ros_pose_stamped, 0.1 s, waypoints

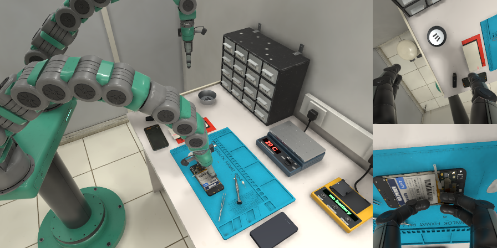R 772 -190 13, 19 8 -98, -39 92 0, 16, tips 0 -17 130, 12 16 131, -12 16 130. L 735 284 257, 0 0 -100, -5 -100 0, 126, tips 0 75 145, 12 -74 147, -12 -74 147. Camera 694 -786 819, 1 73 -68, 100 -5 -4
right_pose: {position: {x: 0.7722, y: -0.1897, z: 0.0131}, orientation: {x: -0.200, y: 0.975, z: 0.020, w: 0.100}}
right_gripper: {position: 0.0163}
right_thumb: {thumb_x: 0.0000, thumb_y: -0.0173, thumb_z: 0.1297}
right_index: {index_x: 0.0115, index_y: 0.0163, index_z: 0.1308}
right_middle: {middle_x: -0.0115, middle_y: 0.0161, middle_z: 0.1304}
left_pose: {position: {x: 0.7352, y: 0.2841, z: 0.2569}, orientation: {x: -1.000, y: 0.026, z: 0.000, w: 0.000}}
left_gripper: {position: 0.1261}
left_thumb: {thumb_x: 0.0000, thumb_y: 0.0752, thumb_z: 0.1454}
left_index: {index_x: 0.0115, index_y: -0.0741, index_z: 0.1465}
left_middle: {middle_x: -0.0115, middle_y: -0.0741, middle_z: 0.1465}

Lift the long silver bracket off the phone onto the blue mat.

right_pose: {position: {x: 0.7730, y: -0.1886, z: 0.0151}, orientation: {x: -0.197, y: 0.975, z: 0.019, w: 0.099}}
right_gripper: {position: 0.0168}
right_thumb: {thumb_x: 0.0000, thumb_y: -0.0179, thumb_z: 0.1294}
right_index: {index_x: 0.0115, index_y: 0.0185, index_z: 0.1326}
right_middle: {middle_x: -0.0115, middle_y: 0.0163, middle_z: 0.1304}
left_pose: {position: {x: 0.7352, y: 0.2844, z: 0.2570}, orientation: {x: -1.000, y: 0.026, z: 0.000, w: 0.000}}
